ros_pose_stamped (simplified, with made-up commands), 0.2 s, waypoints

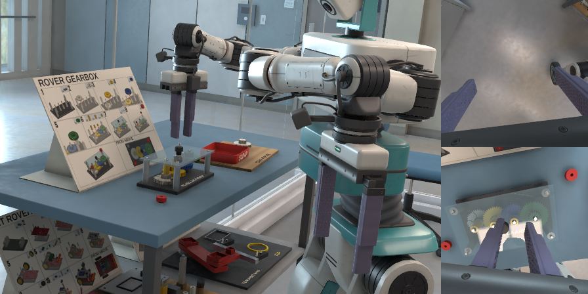R 389 -302 981, 0 0 -100, -86 -51 0, 34. L 314 517 994, 0 0 -100, 0 -100 0, 128. Base. Camera 756 1340 1351, -27 -93 -23, -96 26 8
right_pose: {position: {x: 0.3885, y: -0.3020, z: 0.9808}, orientation: {x: 0.869, y: -0.495, z: 0.000, w: 0.000}}
right_gripper: {position: 0.0340}
left_pose: {position: {x: 0.3138, y: 0.5166, z: 0.9939}, orientation: {x: -1.000, y: 0.000, z: 0.000, w: 0.000}}
left_gripper: {position: 0.1280}
base: {forward: 0.0000, left: 0.0000, turn_left: 0.000}

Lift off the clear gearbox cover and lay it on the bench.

right_pose: {position: {x: 0.3952, y: -0.2811, z: 0.9728}, orientation: {x: 0.929, y: -0.370, z: 0.000, w: 0.000}}
left_pose: {position: {x: 0.3137, y: 0.5166, z: 0.9940}, orientation: {x: -1.000, y: 0.000, z: 0.000, w: 0.000}}
base: {forward: -0.0002, left: 0.0000, turn_left: 0.000}
